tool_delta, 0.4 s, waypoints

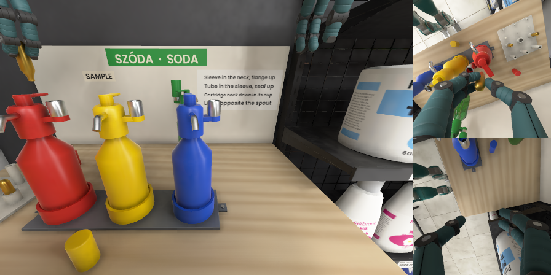R 190 -65 298, -1 100 0, 17 0 98, 59, tips 0 -39 145, 12 38 147, -12 37 147. L -325 -48 292, 0 100 -1, -90 0 44, 8, tips 0 12 145, 12 -11 145, -12 -15 147. Base. Camera 302, 0 37 93, 100 0 0

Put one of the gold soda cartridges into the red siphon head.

R500500500500500500501t500500500i500499500m500500500 L484465509500500503492t500494498i500502500m500509497 B500500500
